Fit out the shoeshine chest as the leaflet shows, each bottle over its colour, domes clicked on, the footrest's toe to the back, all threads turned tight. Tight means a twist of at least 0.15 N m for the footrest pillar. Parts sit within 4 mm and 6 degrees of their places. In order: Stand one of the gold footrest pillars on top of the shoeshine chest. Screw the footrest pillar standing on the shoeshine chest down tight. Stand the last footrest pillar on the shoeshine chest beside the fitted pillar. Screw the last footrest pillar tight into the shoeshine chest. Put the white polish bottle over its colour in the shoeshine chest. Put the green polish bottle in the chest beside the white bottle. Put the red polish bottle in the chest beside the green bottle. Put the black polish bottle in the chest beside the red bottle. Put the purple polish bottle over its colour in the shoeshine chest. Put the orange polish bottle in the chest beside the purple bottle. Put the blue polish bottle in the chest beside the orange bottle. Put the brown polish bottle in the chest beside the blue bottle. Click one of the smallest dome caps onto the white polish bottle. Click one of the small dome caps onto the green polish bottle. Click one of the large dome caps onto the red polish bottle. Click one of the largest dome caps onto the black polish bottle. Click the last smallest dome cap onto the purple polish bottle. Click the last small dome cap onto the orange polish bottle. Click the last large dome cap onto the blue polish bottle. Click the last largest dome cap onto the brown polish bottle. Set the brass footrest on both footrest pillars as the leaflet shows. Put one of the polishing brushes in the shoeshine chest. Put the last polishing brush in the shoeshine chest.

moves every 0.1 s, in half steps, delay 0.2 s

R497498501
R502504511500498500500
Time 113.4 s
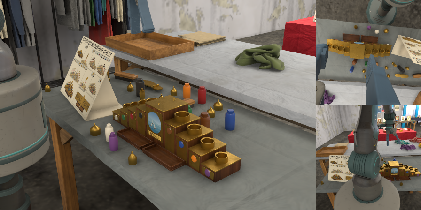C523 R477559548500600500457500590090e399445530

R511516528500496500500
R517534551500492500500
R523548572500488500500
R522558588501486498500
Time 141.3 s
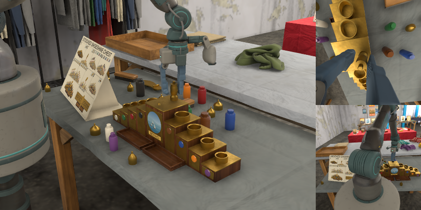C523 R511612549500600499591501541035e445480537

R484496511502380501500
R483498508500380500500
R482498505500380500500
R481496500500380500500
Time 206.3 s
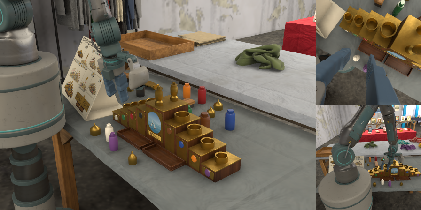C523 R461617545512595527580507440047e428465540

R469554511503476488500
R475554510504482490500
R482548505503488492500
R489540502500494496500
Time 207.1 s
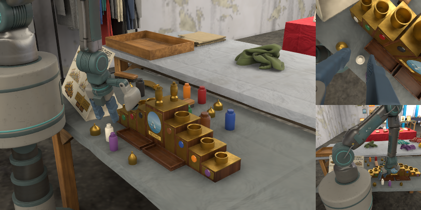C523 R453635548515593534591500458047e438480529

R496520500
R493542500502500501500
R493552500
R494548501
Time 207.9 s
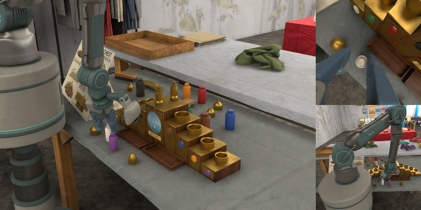C523 R452647548514593535591501459047e444493524

hold
R497498501500500500460
R497498501500500500460
R497498501500500500460
hold
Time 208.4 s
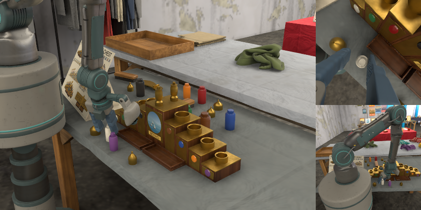C523 R452647548514593535591502459046e444493524

R499498502500500500470
hold
R497498501
hold
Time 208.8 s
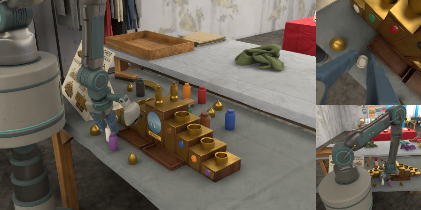C523 R452647548514593535591502459028e445493524

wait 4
R497476501
R498448503
R498420506498498499500
R499404513500494500500
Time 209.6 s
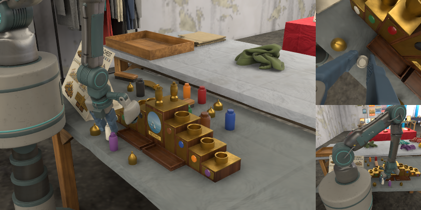C523 R452642548514593535591501458028e442488526

R503390528500484500500
R508390548502472501500
R513412577500456500500
R516442601500442500500
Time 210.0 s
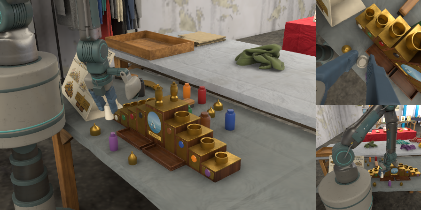C523 R453621553511593535595501469028e431468538

R520478613500434500500
R521504616502432501500
R522528614503432499500
R521540611503434499500
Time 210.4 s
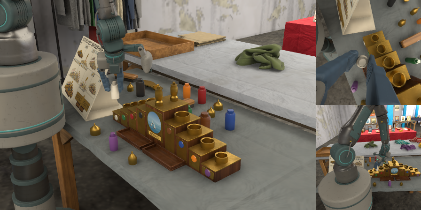C523 R458615575494593535599501513028e434465557

R516546598503444499500
R511546579502454497500
R509544553502468497500
R505536534503482499500
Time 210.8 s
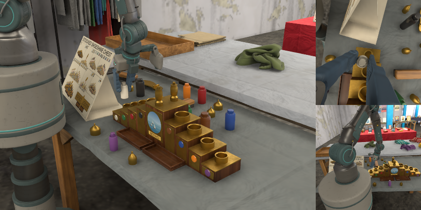C523 R462624595480593530585501553028e444474574

R502520515503492499500
hold
R497498501
hold
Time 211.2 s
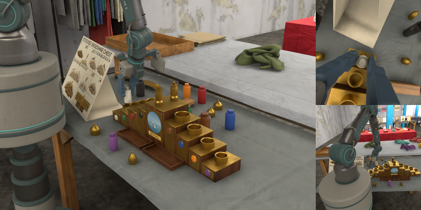C523 R463629599478593530580500560028e448479577

R497500501
R495502497497500501500
R494504494494500501500
R493508496
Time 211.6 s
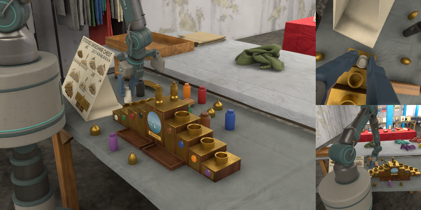C523 R463630599478593529580500560028e448480577

R496512500
R497520501
R497526501
R497528501
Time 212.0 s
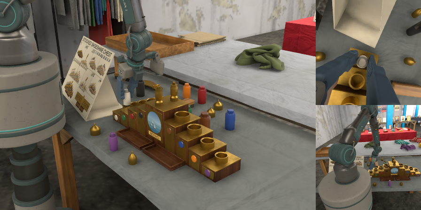C523 R463633598477593528580502560028e450482578

R497524501
R497512501
hold
R497504501
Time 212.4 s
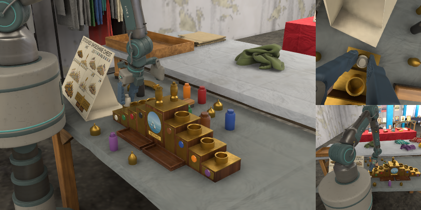C523 R463637598477593528580502560028e453486578

hold
R497504501501500498512
hold
hold
R497502501498500499500
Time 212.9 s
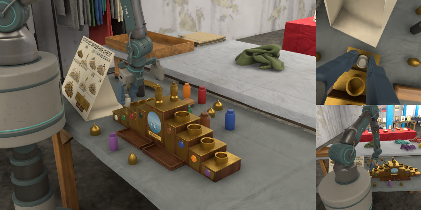C523 R463638598477593528580501560036e453486578

R497496501
R499492502
R502484504
R501458503
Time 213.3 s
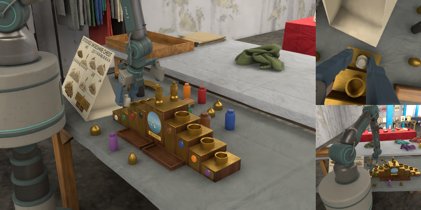C523 R463638598478593528580501560040e453486578

R499426502
R503398499
R517390496
R557424489497500498500
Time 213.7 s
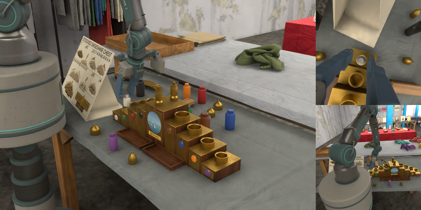C523 R464624598478594528580501560040e445475577

R598466480493500496511
R623498474492502497500
R626510474493502496500
R623518474493502493500
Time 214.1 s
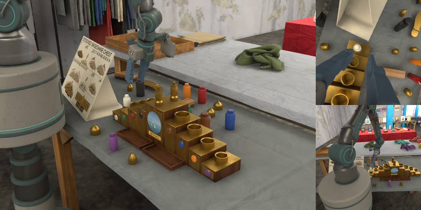C523 R481615595480595525580501559044e444474575

R620522475491502492500
R619530477493502493500
R614540478494502491500
R595550482494502491500
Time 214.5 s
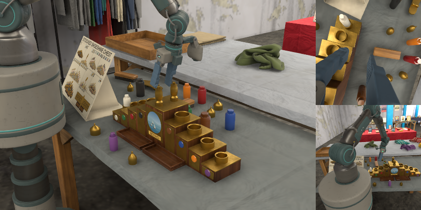C523 R508620589484597520581502559051e454488574

R571554486
R541550491
R519542496499500494500
R504524500
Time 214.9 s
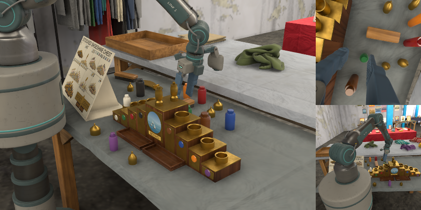C523 R524631585486598517582502558051e462504573

R499508502
hold
hold
R499526502499500502500
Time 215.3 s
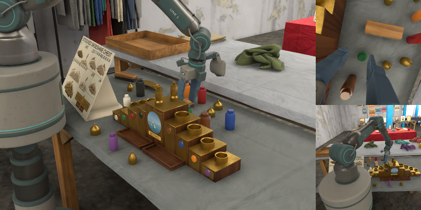C523 R525634585488598517582500558051e463506573

R501552503501500503500
R498564503
R497552501
R494534498
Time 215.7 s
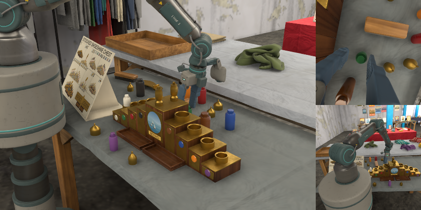C523 R525643586486598517582501558051e465514573

R494516498
hold
hold
hold
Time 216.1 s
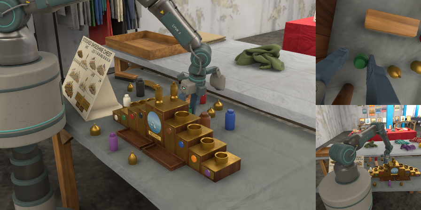C523 R525648585487598517582501558051e466518573

R498498499500500500460
R498498499500500500460
R497498501500500500460
R497496501500500500460
R497496501500500500467
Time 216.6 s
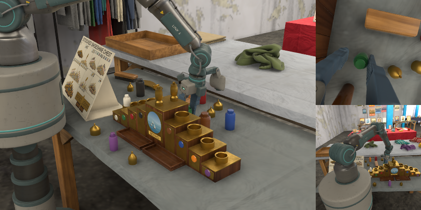C523 R525649585487598517582501558039e466518573

hold
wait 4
R497494501
hold
R497496501
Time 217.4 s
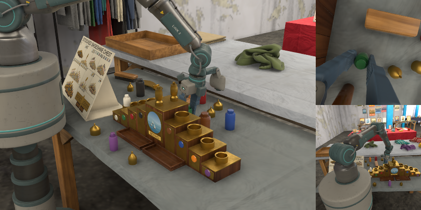C523 R525648585486598517582501558032e466518573

hold
hold
R497472501
R494442501
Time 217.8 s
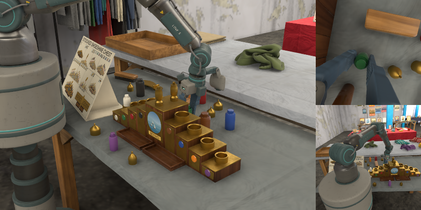C523 R525648585486598517582501558032e466518573

R483410501
R464396501
R438392501
R412402501
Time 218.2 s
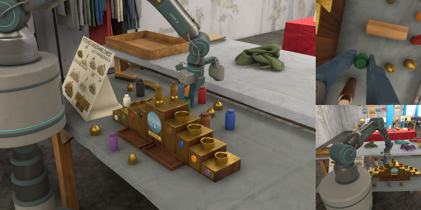C523 R521633585487598517582500558032e461503573

R390424501499498502500
R376444501
R366466502501496503500
R366484502
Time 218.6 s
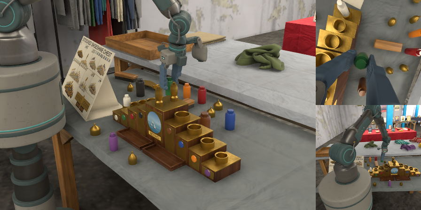C523 R500617585488598517581500558032e448479573

R383510501
R405530501
R438542501
R468540501500498500500
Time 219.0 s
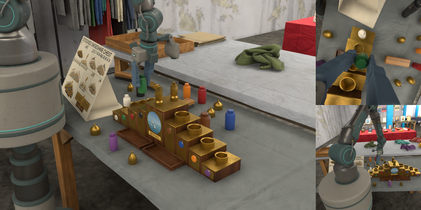C523 R476618585487598517581500559032e441471573

R487524501
hold
hold
R497496501
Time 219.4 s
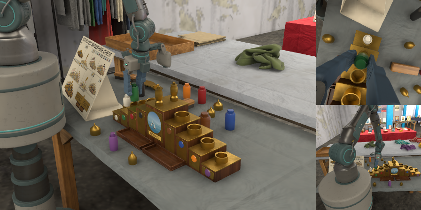C523 R472624586487598517580500560032e444473573

hold
R499508502499500502500
R502518501
R502526501
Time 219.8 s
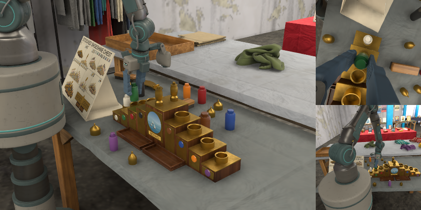C523 R472624586487598517580501560032e444474574

R499528502
R497528501
R496522500
R497512501
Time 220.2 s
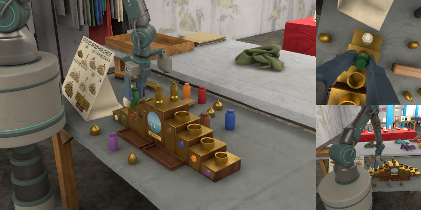C523 R473631586486598516580501560032e448479574

R497502501
hold
hold
R497500501500500500512
hold
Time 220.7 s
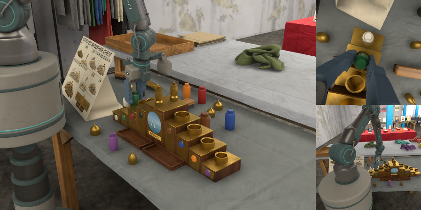C523 R473632586486598516580501560032e449480574

hold
hold
hold
hold
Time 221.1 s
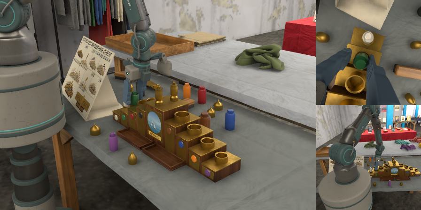C523 R473633586486598516580501560044e449481574

R499494502
R501490503
R502472504
R501446503
R510426511498490499500
R532424528494474494500
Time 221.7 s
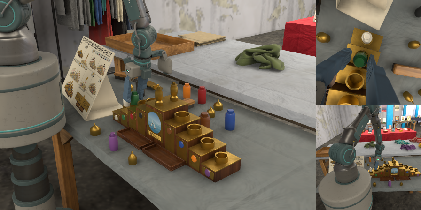C523 R473627586486598516580501560044e446476574

R561442549492454490500
R581470566490436489500
R593492574490426486511
R596500576492424483500
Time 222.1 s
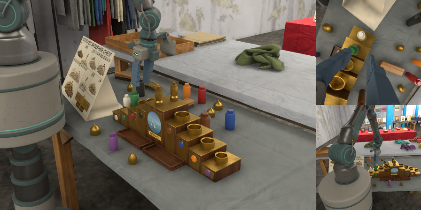C523 R485615595488599507558501582044e441472582

R596502576496426481500
R596506576499426480500
R595510578501426479500
R597514579504426479500
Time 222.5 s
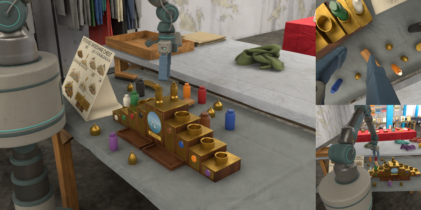C523 R506616611499600499506501600055e446481594

R595520578507426481500
R592528578509426482500
R583534570511434483500
R567540555511448486500
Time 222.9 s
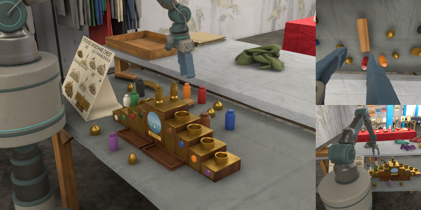C523 R527621627511599505453501588055e452494600

R546544536508464491500
R525542521506480494500
R511530509505492496500
R502514501502498497500
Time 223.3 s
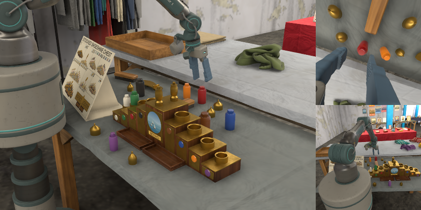C523 R538630636514598513430500571055e458508603

hold
hold
hold
hold
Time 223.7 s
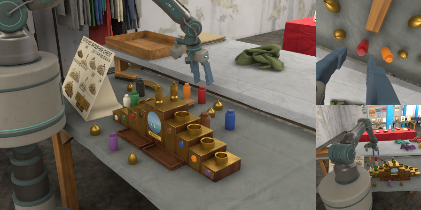C523 R538632636515598514429500571055e458509603

hold
R499498497
hold
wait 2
R497530501
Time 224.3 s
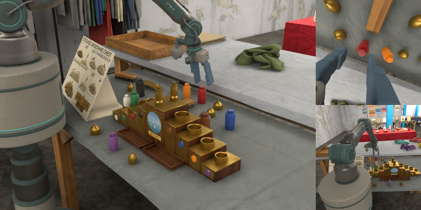C523 R538632636515598514429500571055e458509602

R499562502500498500500
R497574501
R498556499
R498534496
